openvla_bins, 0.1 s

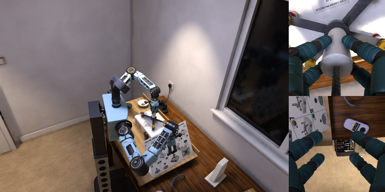R 163 367 1519, -2 80 60, 46 54 -71, 38, tips 19 -27 131, 19 28 131, -19 27 131, -19 -27 131. L 85 135 1996, -2 80 60, -21 -59 78, 12, tips 19 14 129, 19 -14 130, -19 -14 130, -19 14 130. Base. Camera 1607, 3 -80 -60

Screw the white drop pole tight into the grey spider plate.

128 128 128 128 128 128 89 128 128 128 128 128 128 128 128 128 128 128 128 128 128 128 128 128 128 0 128 128 128 128 128 128 128 128 128 128 128 128 128 128 128
